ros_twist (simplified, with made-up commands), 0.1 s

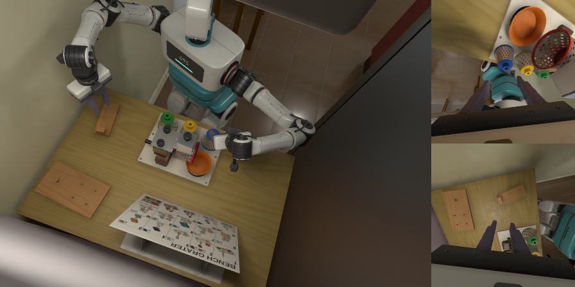R 519 -60 268, 0 0 -100, -100 -2 0, 38. L 257 308 193, -39 -48 -79, 78 -62 -1, 78. Base. Camera 730 506 1171, -39 -17 -91, -64 76 13

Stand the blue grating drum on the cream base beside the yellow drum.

right_twist: {linear: {x: 0.000, y: 0.000, z: 0.000}, angular: {x: 0.00, y: 0.00, z: 0.00}}
right_gripper: {position: 0.038}
left_twist: {linear: {x: 0.003, y: 0.009, z: 0.010}, angular: {x: 0.00, y: 0.00, z: 0.00}}
left_gripper: {position: 0.080}
cmd_vel: {linear: {x: 0.000, y: 0.000}, angular: {z: 0.00}}
